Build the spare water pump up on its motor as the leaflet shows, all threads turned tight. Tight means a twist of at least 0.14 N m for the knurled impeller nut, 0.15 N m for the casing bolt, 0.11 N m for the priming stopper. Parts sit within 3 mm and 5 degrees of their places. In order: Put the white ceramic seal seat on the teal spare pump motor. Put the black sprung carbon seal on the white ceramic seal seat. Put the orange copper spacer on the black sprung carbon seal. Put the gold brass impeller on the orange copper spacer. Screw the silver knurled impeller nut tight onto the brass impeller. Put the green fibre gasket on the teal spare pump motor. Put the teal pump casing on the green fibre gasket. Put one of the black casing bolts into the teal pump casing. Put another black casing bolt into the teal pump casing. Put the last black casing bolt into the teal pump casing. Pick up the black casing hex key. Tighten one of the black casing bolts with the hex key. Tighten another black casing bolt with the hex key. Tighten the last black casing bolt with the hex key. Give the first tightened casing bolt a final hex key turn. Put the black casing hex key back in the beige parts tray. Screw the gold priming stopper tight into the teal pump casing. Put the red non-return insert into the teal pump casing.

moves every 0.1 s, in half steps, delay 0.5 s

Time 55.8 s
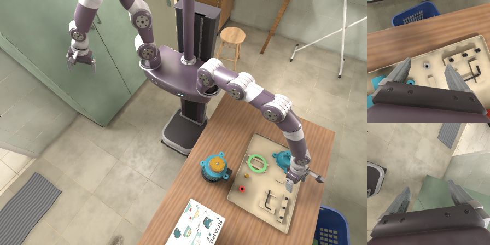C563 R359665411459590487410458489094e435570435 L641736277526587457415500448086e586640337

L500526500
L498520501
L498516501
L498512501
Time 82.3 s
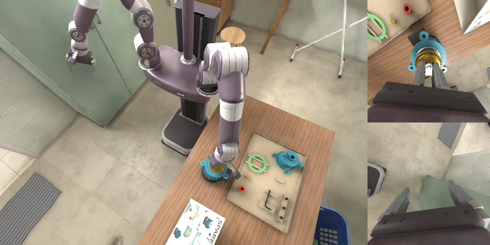C563 R359665411459591487410458489094e435570435 L535698297499600500404499472021e531588342

hold
hold
L499500503500474500500
L499500503500428500500
L501498502501392502500
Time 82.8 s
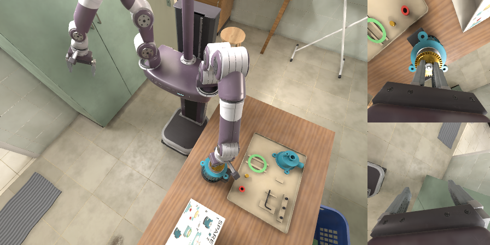C563 R359665411459591487410458489094e435570435 L536698297500600500404499473030e531588342

L501498502499380503500
L501498502498380501500
L499498503500380500500
L499498503501382502500
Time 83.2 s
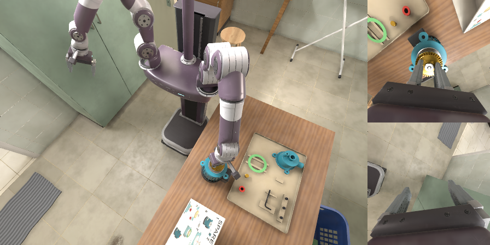C563 R359665411459591487410458489094e435570435 L536699297500600500408500460030e531588342

L500500500499380503500
L500500500499378503500
L501498502501378502500
L501498502501380502500
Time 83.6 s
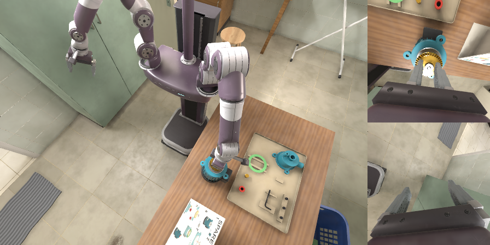C563 R359665411459590488410458489094e435570435 L536698297500600499470499405030e531588342

L501498502499380503500
L499498503499380503500
L499498503501382502500
L501498502501382502500
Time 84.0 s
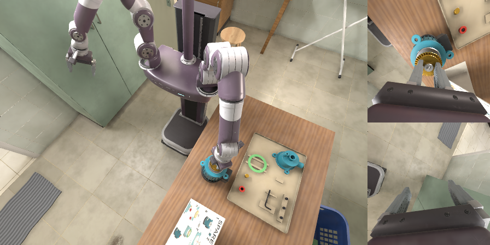C563 R359665411459590487410458489094e435570435 L536698297500600500563500422030e531588342

L501500502498380501500
L501500502498378501500
L498498501499378503500
L500498500499404503500
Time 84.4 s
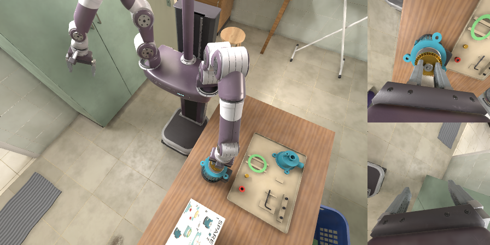C563 R359665411459590487410458489094e435570435 L536698297500600500599500487030e531588342

L501498502500452500500
hold
hold
hold
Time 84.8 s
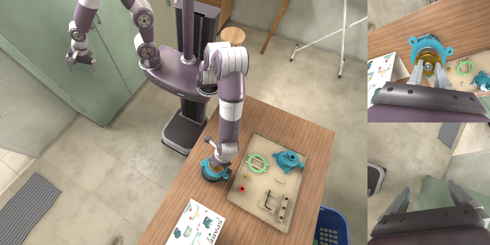C563 R359665411459590487410458489094e435570435 L536698297500600500566500575030e531588342

L501498502500502500471
hold
hold
hold
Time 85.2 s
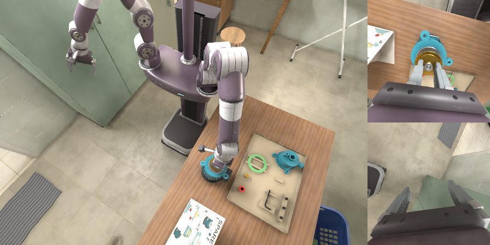C563 R359665411459590487410458489094e435570435 L536698297500600500548500588030e531588342

L499498503500524500500
L499498503500566500500
L501500504500598500500
Re500502500 L502500503499610498500e501496494
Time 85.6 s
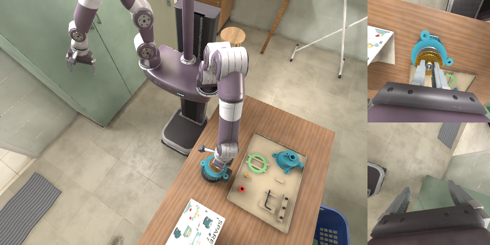C563 R359665411459591488410458489094e435570435 L536698297500600500549500587021e531588342

L502500503501612497500
L502500503501612497500
L502500503501612497500
L502500503501612497500
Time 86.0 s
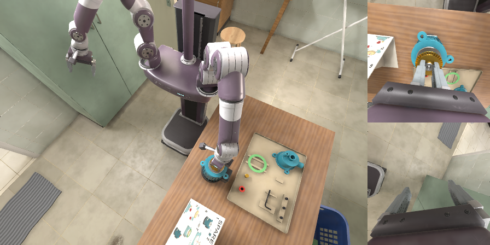C563 R359665411459590488410458489094e435570435 L535698296500600500580500560021e531588342

L502500503499612496500
L502500503499612496500
L502500503499614496500
L502500503498612497500
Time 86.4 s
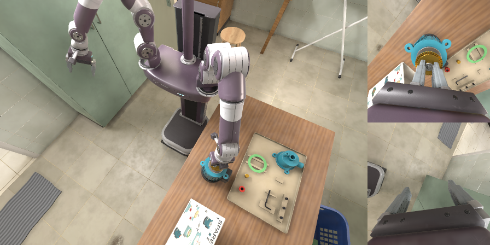C563 R359665411459591488410458489094e435571435 L535698296499600499600501494020e531587342

L502500503499614498500
L504500502499614498500
L502500503498614497500
L501500502499614498500
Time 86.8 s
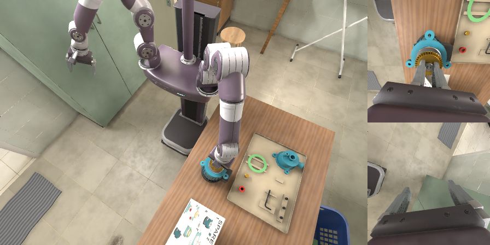C563 R358665411459591488410458489094e435571435 L535699296499600500564500423020e531587341

L499500503501588497500
L501500504500548500500
hold
L502500503500504500500
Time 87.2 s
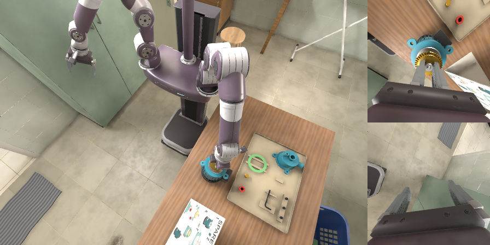C563 R359665411459590487410458489094e435571435 L536699297500600500478499402020e531587342

hold
hold
hold
L501500504500502500514
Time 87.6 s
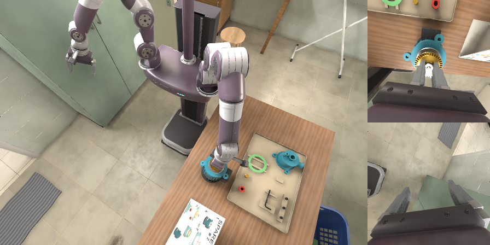C563 R359665411459591488410458489094e435571435 L535699297500600500443500418020e531587342

hold
L501500502
hold
L501494502
L501482502
